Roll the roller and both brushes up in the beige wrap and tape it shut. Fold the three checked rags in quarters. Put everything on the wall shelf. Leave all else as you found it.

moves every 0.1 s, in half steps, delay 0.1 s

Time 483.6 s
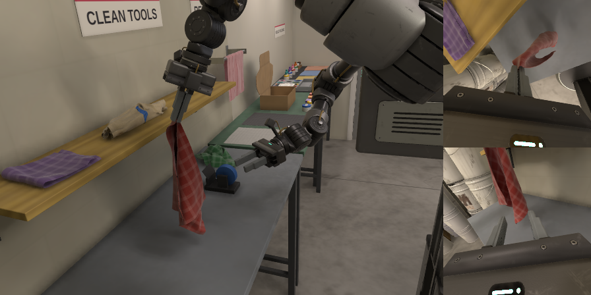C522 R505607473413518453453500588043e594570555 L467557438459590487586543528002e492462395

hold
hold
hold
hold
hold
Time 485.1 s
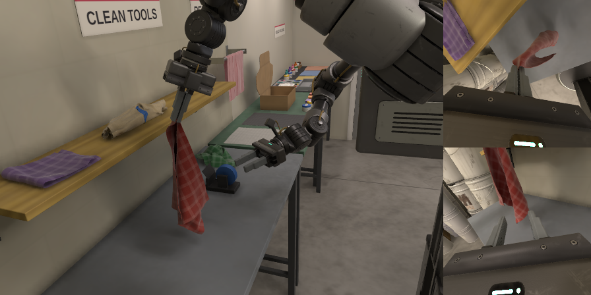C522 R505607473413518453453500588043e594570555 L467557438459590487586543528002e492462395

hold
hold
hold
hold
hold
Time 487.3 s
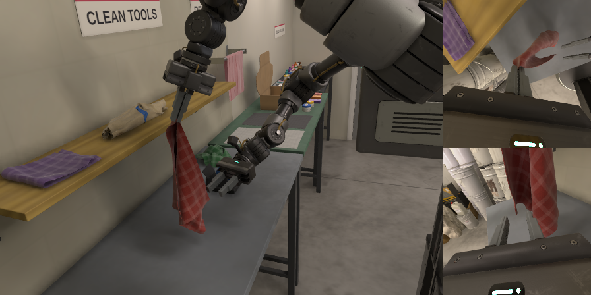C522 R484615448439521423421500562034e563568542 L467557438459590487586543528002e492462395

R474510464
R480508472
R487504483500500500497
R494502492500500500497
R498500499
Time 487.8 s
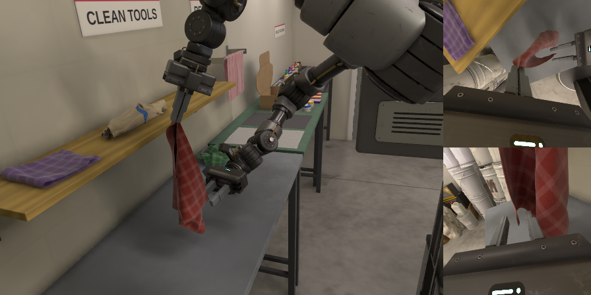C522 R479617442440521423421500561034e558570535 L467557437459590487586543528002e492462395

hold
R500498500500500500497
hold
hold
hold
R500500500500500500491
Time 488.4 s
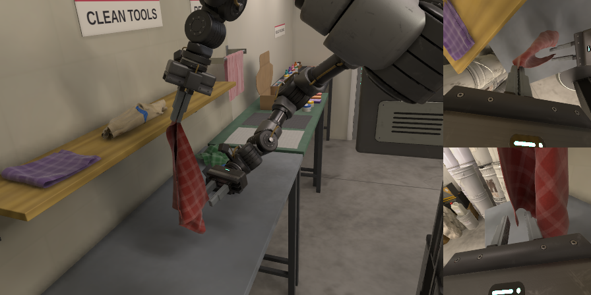C522 R479617442440521423421500561031e558570535 L467557438459590487586543528002e492462395

hold
hold
hold
R500500500500500500491
hold
hold
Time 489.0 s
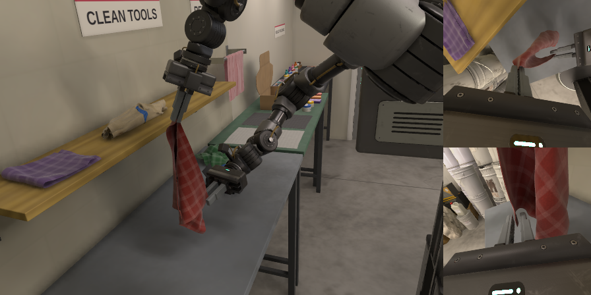C522 R479617442440521423421500561013e558570535 L467557438459590487586543528002e492462395

hold
R503500499500500500495
hold
R500500500
hold
R500498500500500500494
hold
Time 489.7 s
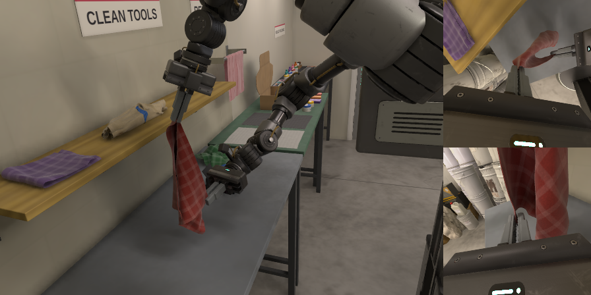C522 R479617442440521423421500561002e558570535 L467557438459590487586543528002e492462395

R500500500
hold
hold
hold
hold
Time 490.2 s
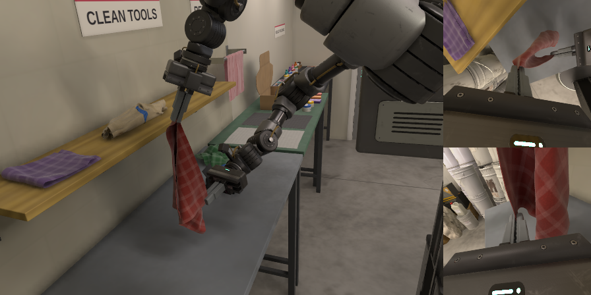C522 R479617442440521423421500561002e558570535 L467557438459590487586543528002e492462395

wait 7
R503498503503502499500 L500500500502496501500
R506494508505502497500 L501502498506490500500
R510488514508500494500 L499502497511482497500
R513484517511500493500e495464528 L499504497516476497500
R513482519511502491500e495460528 L499504497518474495500
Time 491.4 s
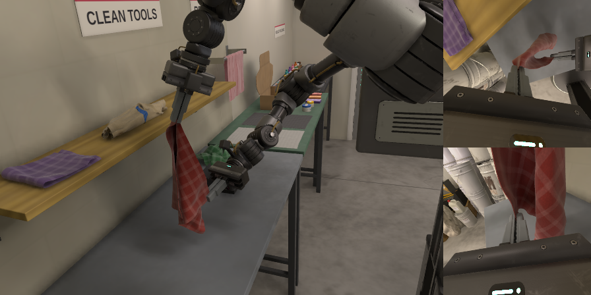C522 R481615445440527425422499562002e558565540 L467558437461592489582540542002e490463393

R513484519511502491500 L501504498518474495500
R515484520511502491500 L501504498518474495500
R517484520511502491500 L501504498520472496500
R515482520511502491500 L499504497520472496500
R515484520513502492500 L498504499518474495500
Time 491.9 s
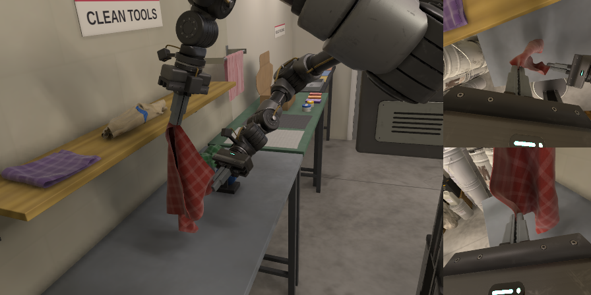C522 R485610450441540430423499564002e558556546 L467559437467594497569527567002e485466385

R515484520513500492500 L498504499518474495500
R513484519512500489500 L501504498518474495500
R515482520512502489500 L501506498517474493500
R515482520511502491500 L499506497518474491500
R515482520513502492500 L498508499518474491500
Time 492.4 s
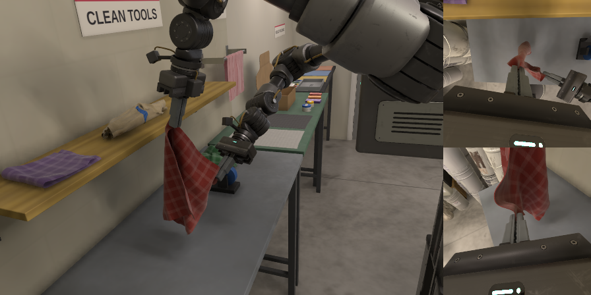C522 R489606456444552436424498565002e558545551 L467560437472596505551510585002e481469378

R515482520514502490500 L500508500516474490500
R513480519514502490500 L500508500516474489500e488512473
R512480521512502489500 L500508500517474487500
R515480520512502489500 L501510498517474487500
R515480518513502492500 L501510498515476486500
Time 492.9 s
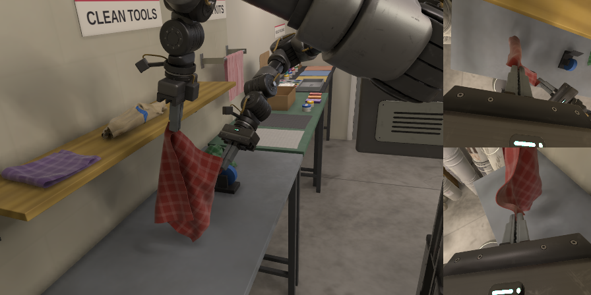C522 R493601461448565444425498566002e556534553 L467563437480597514529492595002e477474370

R513482519513502492500 L500510500516476484500
R513482519514502490500e484448497 L500510500518476485500
R515480520514502490500e485446495 L500510500517476487500
R515480520514502490500e485446493 L498510499515476486500
R515480520512502489500 L500510500514476483500
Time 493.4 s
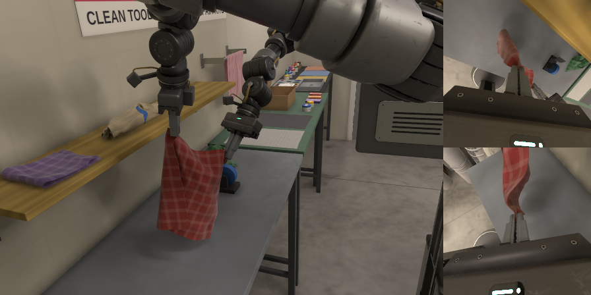C522 R497595467453575454426495567002e553520553 L466566436489596525505475597002e473481360

R513480519514502490500 L499510502514476483500
R513482519514502490500 L497508501514476483500
R515482520514502490500 L498512499514474482500
R515482518514502490500 L498512499513474481500
R513482517514502490500 L498512499511476480500
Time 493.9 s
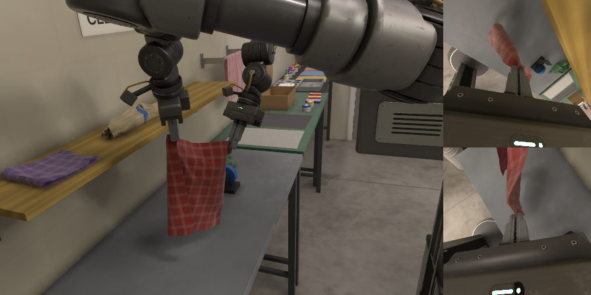C522 R500590472460584464427494568002e550508550 L466569437498593535477465591002e471489352

R513482517514502490500 L500512500509476480500
R513482517514502490500 L499512502509478480500
R513482517514504488500 L497512501507478479500e496520486
R513484517514504488500 L497512501506476477500
R513484517514502490500 L498512499506476477500
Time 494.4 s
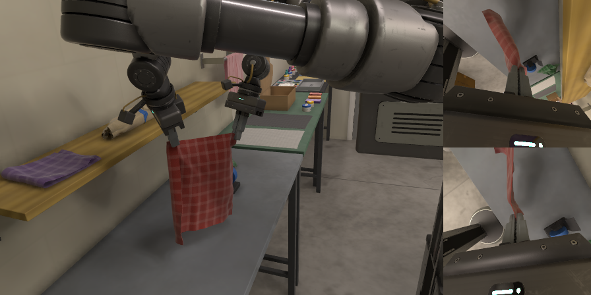C522 R504586477468592477428492569002e547496545 L466572437508590542451466581002e470496348

R513484517514502490500 L498514499507478477500
R513482517514502490500 L497514501506478477500
R513482517514502490500 L496512501505476478500
R515484518514502488500 L496510499505476478500
R515484518514502490500 L496512499505478478500
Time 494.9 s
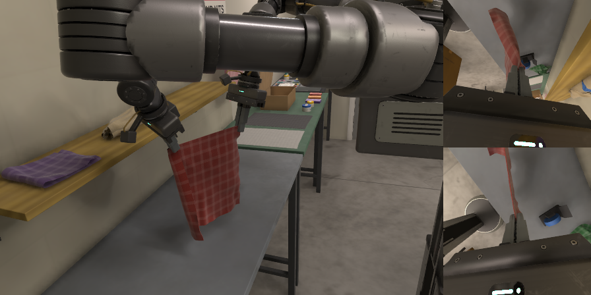C522 R507581481476596488428491569002e545487540 L465576438517585550429475566002e469504343

R514488515513502492500 L494508498504482482500
R510492514509502492500 L491506495501486490500
R510496509506502496500
R508500509
hold
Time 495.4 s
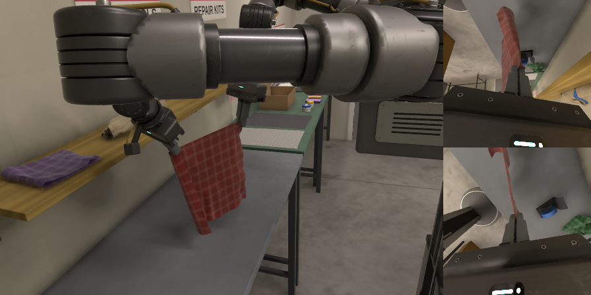C522 R508579482479598495429489570002e544483536 L465577438521581554422481560002e469508341

L492500493
hold
hold
hold
hold
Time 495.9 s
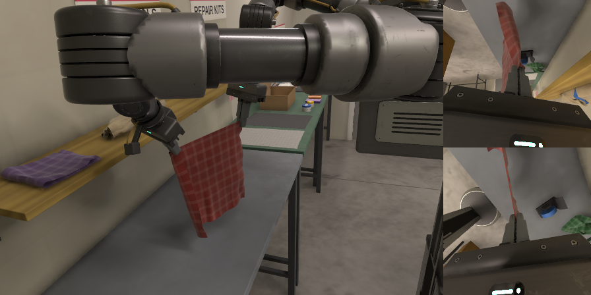C522 R508579482479598495429489570002e543483536 L465577438521581554422481560002e469508342

hold
hold
hold
hold
hold
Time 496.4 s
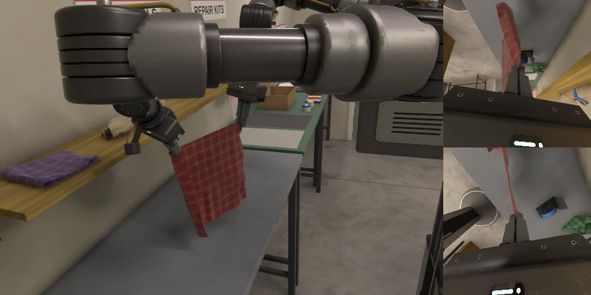C522 R508579482479598495429489570002e543483536 L465577438521581554422481560002e469508342

hold
hold
hold
hold
hold
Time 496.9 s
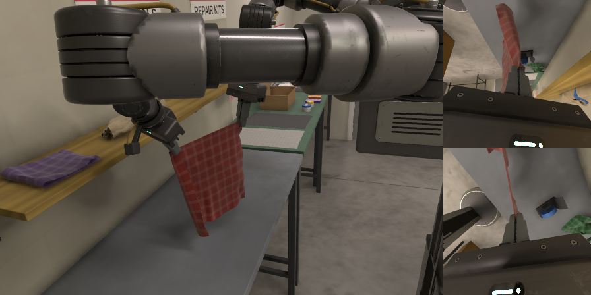C522 R508579482479598495429489570002e543483536 L465577438521581554422481560002e469508342

hold
hold
hold
hold
hold
L493500496496490501500
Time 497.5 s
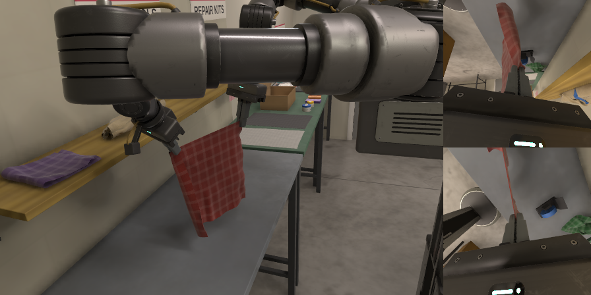C522 R508579482479598495429489570002e543483536 L465577438521581554422481560002e469508342

R508502509504500495500 L493502496494484500500
R508500509504498493500 L496502499488476498500
R508500509504498493500 L496502499484468497500
R508500509504500495500 L494502498485464495500
R508500509504500495500 L495502496487462494500e500486506
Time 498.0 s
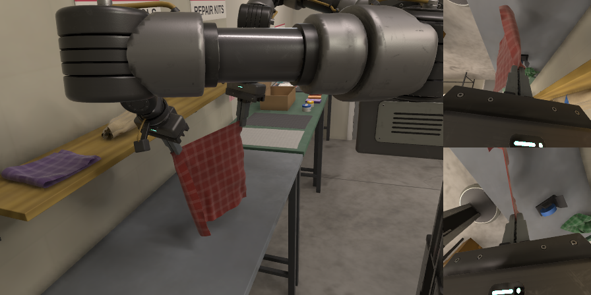C522 R508578483483598497428490569002e543482535 L466577440515585551410490543002e468507344

L494500494488462492500
R507502504503500497500 L492500493488462492500
R507502504 L492502493490462492500
R506500506503500497500 L490502491490462492500
Re500490494 L490500491488462492500
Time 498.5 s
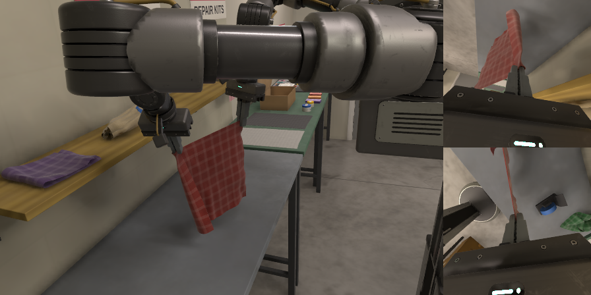C522 R508578483484599498428490569002e542482534 L466578440508587548401502512002e468506346

R506502506503500497500 L490500491488462492500
R508502507 L490502491488462492500
R508500507503502497500 L490502491488462492500
L490502491490462492500
R508500509503500497500 L489500490490462492500
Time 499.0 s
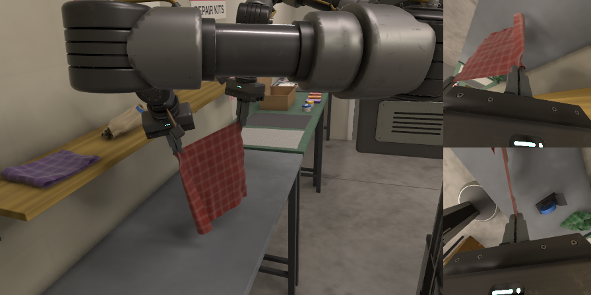C522 R508578483485599499428490569002e542481532 L466578440503590544403513480002e468506349

L489502488490462492500
L489502488492462493500
L488502486492462493500e501488509
L488502486492462493500
L487502487492460493500
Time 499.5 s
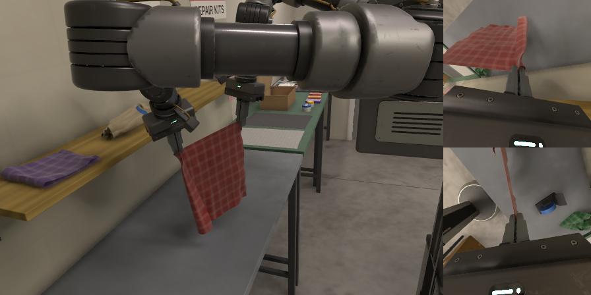C522 R508578483485599499428490569002e542481532 L466578440500591541416522450002e468505351

R510502509 L485502487492460493500
L486502485492462493500
L486502485494462494500
L484502484494460494500
R511502510 L485502482492460493500
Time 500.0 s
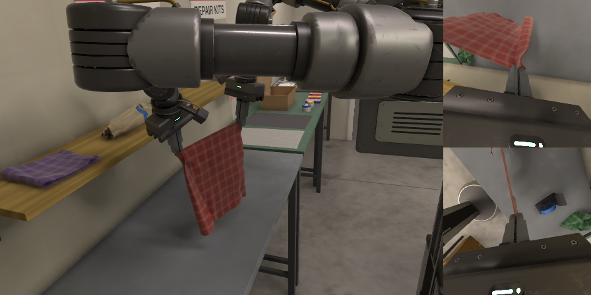C522 R508578483485599499428490569002e542481532 L466578440498592539440530425002e467506352

L485502482492462493500
L484502484491462495500
L484502484490468497500
R511502512 L488502486492478499500
hold
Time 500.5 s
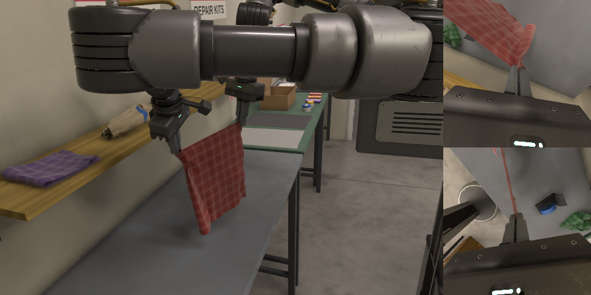C522 R508578483484599498428490569002e542481533 L465578439497593535465532412002e467507354

hold
hold
hold
hold
hold
hold
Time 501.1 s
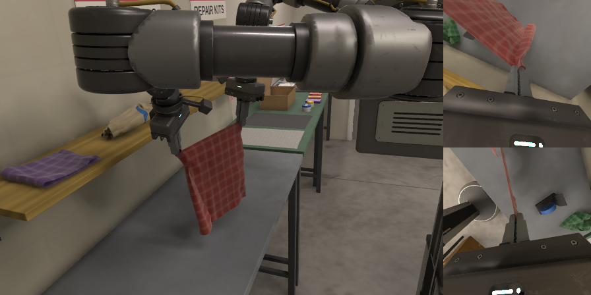C522 R508578483484599498428490569002e542481533 L466578439496593535466532412002e467507354

hold
hold
hold
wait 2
L494502494e501484509
L502502501e501488517
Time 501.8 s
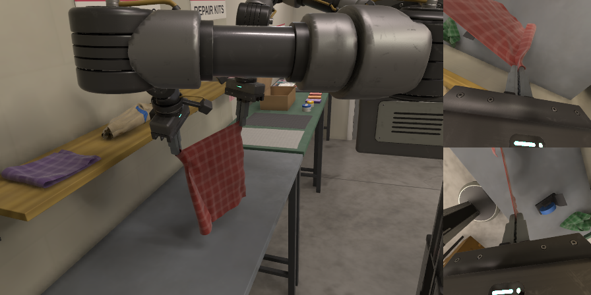C522 R508578483485599499428490569002e542481533 L466578439496594535466532412002e467506355

L506500506e498514520
L508500509496500505500e497538522
L503502505496510507500e499516516
L497502497496522511500
L497498495496538518500e502476501
